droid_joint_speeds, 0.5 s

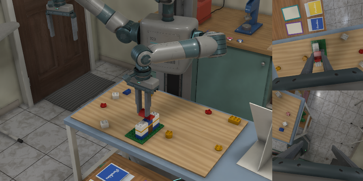R joints -5 126 31 105 -48 100 -150, 421 -432 270, 0 0 -100, 0 -100 0, 128. L joints 115 19 -106 66 -65 93 30, 714 131 128, 0 0 -100, -25 -97 0, 30. Torso joints 531. Base. Camera 1887 648 1009, -78 -36 -52, -41 91 -3

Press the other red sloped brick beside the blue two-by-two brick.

[0.00, 0.00, 0.00, 0.00, 0.00, 0.00, 0.00, 0.00, -0.02, 0.02, -0.04, 0.04, 0.01, -0.06, 0.00, 0.86, 0.002, 0.000, 0.000, 0.000]
